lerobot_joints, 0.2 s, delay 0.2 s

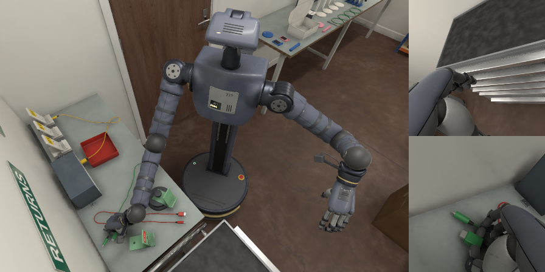R joints 44 5 -21 44 -21 -80 108, 680 -294 0, 24 1 -97, 6 -100 0, 5, tips 19 33 107, 18 61 109, 7 45 63, -10 41 57, -22 41 51. L joints 1 64 31 119 68 -93 14, 433 457 322, 0 0 -100, -100 0 0, 96, tips 15 12 123, 21 -106 124, 4 -106 125, -13 -107 122, -28 -104 102. Torso joints 758. Base. Camera 839 125 1107, -59 -16 -79, -31 95 4
{"right_j1.pos": 43.5, "right_j2.pos": 4.8, "right_j3.pos": -21.2, "right_j4.pos": 44.0, "right_j5.pos": -21.5, "right_j6.pos": -79.8, "right_j7.pos": 107.8, "right_grip.pos": 5, "right_thumb_x.pos": 19.1, "right_thumb_y.pos": 33.4, "right_thumb_z.pos": 106.8, "right_index_x.pos": 18.3, "right_index_y.pos": 61.4, "right_index_z.pos": 108.8, "right_middle_x.pos": 6.5, "right_middle_y.pos": 44.8, "right_middle_z.pos": 63.0, "right_ring_x.pos": -10.1, "right_ring_y.pos": 41.2, "right_ring_z.pos": 56.9, "right_little_x.pos": -21.5, "right_little_y.pos": 41.0, "right_little_z.pos": 51.4, "left_j1.pos": 1.4, "left_j2.pos": 64.2, "left_j3.pos": 30.8, "left_j4.pos": 118.6, "left_j5.pos": 68.3, "left_j6.pos": -93.4, "left_j7.pos": 13.7, "left_grip.pos": 100, "left_thumb_x.pos": 15.0, "left_thumb_y.pos": 12.0, "left_thumb_z.pos": 123.1, "left_index_x.pos": 21.1, "left_index_y.pos": -105.6, "left_index_z.pos": 124.2, "left_middle_x.pos": 4.0, "left_middle_y.pos": -106.2, "left_middle_z.pos": 125.3, "left_ring_x.pos": -12.6, "left_ring_y.pos": -106.9, "left_ring_z.pos": 121.5, "left_little_x.pos": -28.2, "left_little_y.pos": -104.4, "left_little_z.pos": 102.2, "t1.pos": 758.2, "forward.pos": 0.0, "left.pos": 0.0, "turn_left.pos": 0.0}

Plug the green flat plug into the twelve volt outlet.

{"right_j1.pos": 38.7, "right_j2.pos": 7.7, "right_j3.pos": -20.5, "right_j4.pos": 58.7, "right_j5.pos": -20.6, "right_j6.pos": -89.1, "right_j7.pos": 105.1, "right_grip.pos": 0, "right_thumb_x.pos": 19.1, "right_thumb_y.pos": 44.0, "right_thumb_z.pos": 100.4, "right_index_x.pos": 21.3, "right_index_y.pos": 47.0, "right_index_z.pos": 101.0, "right_middle_x.pos": 6.5, "right_middle_y.pos": 45.9, "right_middle_z.pos": 60.8, "right_ring_x.pos": -10.0, "right_ring_y.pos": 42.4, "right_ring_z.pos": 54.7, "right_little_x.pos": -21.3, "right_little_y.pos": 41.5, "right_little_z.pos": 50.4, "left_j1.pos": 1.3, "left_j2.pos": 64.2, "left_j3.pos": 30.9, "left_j4.pos": 118.7, "left_j5.pos": 68.2, "left_j6.pos": -93.5, "left_j7.pos": 13.7, "left_grip.pos": 100, "left_thumb_x.pos": 15.0, "left_thumb_y.pos": 12.0, "left_thumb_z.pos": 123.1, "left_index_x.pos": 21.1, "left_index_y.pos": -105.6, "left_index_z.pos": 124.2, "left_middle_x.pos": 4.0, "left_middle_y.pos": -106.2, "left_middle_z.pos": 125.3, "left_ring_x.pos": -12.6, "left_ring_y.pos": -106.9, "left_ring_z.pos": 121.5, "left_little_x.pos": -28.2, "left_little_y.pos": -104.4, "left_little_z.pos": 102.2, "t1.pos": 758.4, "forward.pos": 0.0, "left.pos": 0.0, "turn_left.pos": 0.0}
